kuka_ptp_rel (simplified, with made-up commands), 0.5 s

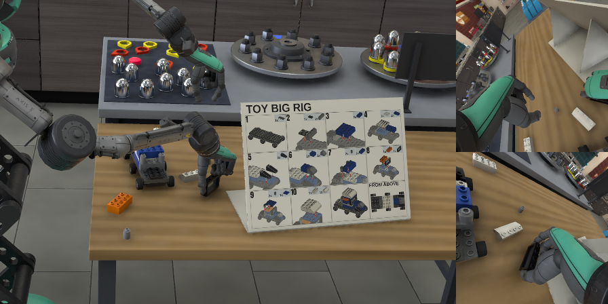R joints 51 14 -53 60 57 -53 -26, 586 -15 27, 0 -1 -100, 59 81 -1, 38, tips 15 11 124, 15 83 125, 6 44 67, -10 40 59, -21 39 54. L joints 96 38 -101 96 54 -70 79, 579 132 198, 0 1 -100, -98 -21 0, 15, tips 15 -26 125, 15 -67 125, 6 -44 75, -10 -40 66, -22 -39 60. Torso joints 305. Base. Camera 350 -1650 969, 15 88 -46, 99 -12 8

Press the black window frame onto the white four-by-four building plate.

R: PTP_REL {A1 -1.97, A2 3.49, A3 -1.09, A4 24.48, A5 -20.09, A6 -12.47, A7 37.67}
R: GRIP(22.9)
R: SET_middle({middle_x 0.0, middle_y 1.1, middle_z -3.2})
R: SET_ring({ring_x -0.9, ring_y 1.6, ring_z -1.7})
R: SET_little({little_x 0.0, little_y 1.0, little_z -0.9})
L: PTP_REL {A1 0.93, A2 9.97, A3 -1.24, A4 2.24, A5 1.07, A6 4.77, A7 -6.50}
L: GRIP(14.1)
SET_torso({t1 1.3})
